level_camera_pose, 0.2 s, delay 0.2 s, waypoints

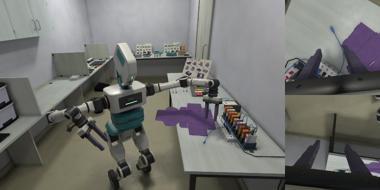R -263 648 786, 57 82 -4, 7 0 100, 70. L 468 688 1065, -7 97 -25, -57 16 80, 62. Base. Camera 860, -2 40 91, 100 6 0
R434662446557582496507500600070 L617672516493597475443516580062 B500500500

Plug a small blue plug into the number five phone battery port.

R434662447557582495507500600070 L608692506466578448420505559062
